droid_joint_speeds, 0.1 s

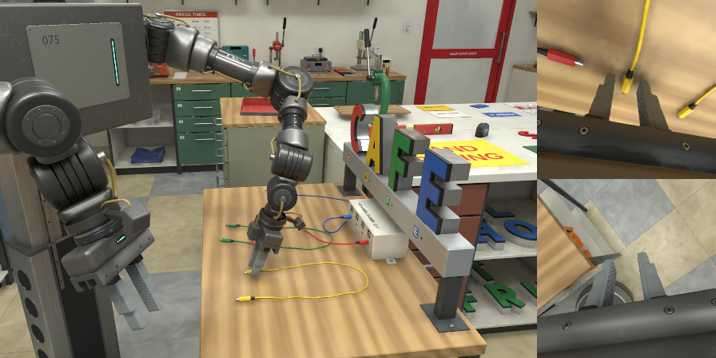R joints 86 45 -91 113 -72 -23 140, 558 -258 253, 39 10 -91, 26 -97 0, 28. L joints 70 30 -113 89 -53 2 12, 424 196 21, -23 -23 -95, 71 -70 0, 28. Torso joints 915. Base. Camera 950 -560 637, -50 78 -38, 84 54 0

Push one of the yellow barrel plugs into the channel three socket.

[0.00, -0.01, 0.00, 0.00, -0.01, 0.00, 0.01, 0.74, 0.00, 0.00, 0.00, 0.00, 0.00, 0.00, -0.01, 0.75, 0.000, 0.000, 0.000, 0.00]
